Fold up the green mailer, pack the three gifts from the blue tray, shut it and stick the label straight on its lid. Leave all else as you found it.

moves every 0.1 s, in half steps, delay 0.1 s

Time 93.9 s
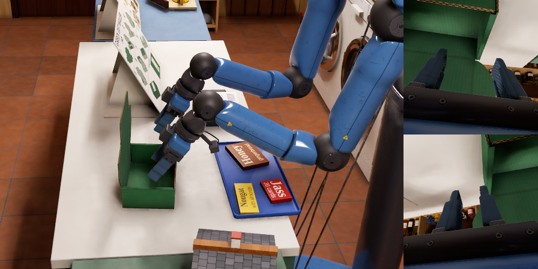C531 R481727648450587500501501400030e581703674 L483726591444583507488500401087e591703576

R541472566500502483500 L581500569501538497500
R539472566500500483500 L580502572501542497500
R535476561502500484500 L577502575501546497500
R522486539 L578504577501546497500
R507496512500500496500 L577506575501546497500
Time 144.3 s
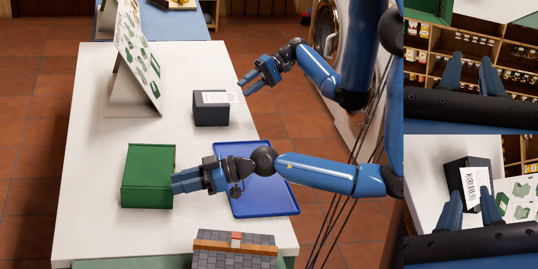C531 R542730709422547459450413495030e620705660 L491724568405529496505503400030e625704552

R480512488
R489506494
R497502497497500499500
hold
R500498500500500500500
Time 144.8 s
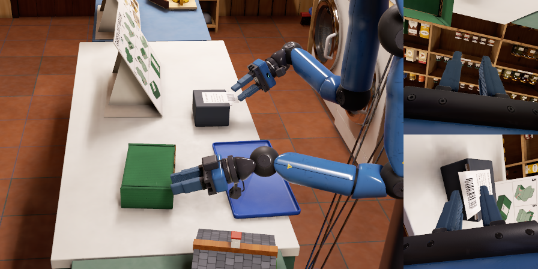C531 R538732707422547459450413496030e620705660 L491724568405529496505503400030e625704552

R501498502500500500495
hold
R500500500
hold
R500500500500500500495
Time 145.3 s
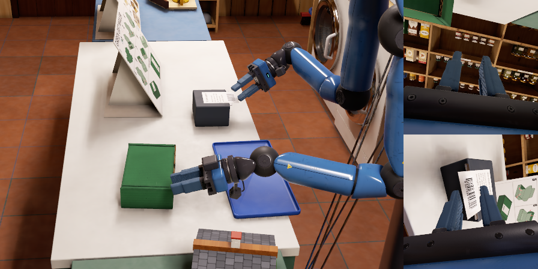C531 R538732707422547459450414496025e620705660 L491724568405529496505503400030e625704552

hold
R500498500502500499495
hold
R500500500500500500495
hold
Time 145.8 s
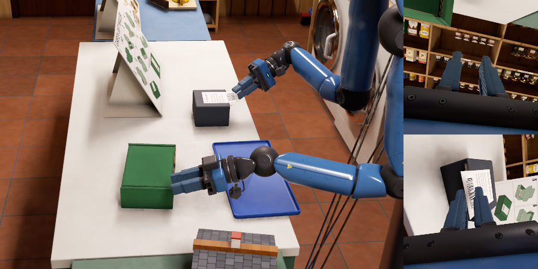C531 R538732707422548459450414496015e620705660 L491724568405529496505503400030e625704552

R500500500500500500497
hold
R500500500500500500497
hold
R502500499
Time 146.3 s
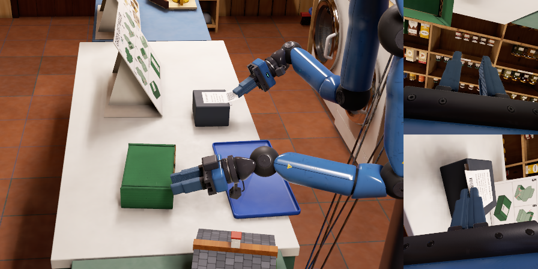C531 R538732707422547459450413495001e620705660 L491724568405529496505503400030e625704552

R502474499
R504446500
R504426500
R501422497
R494422490
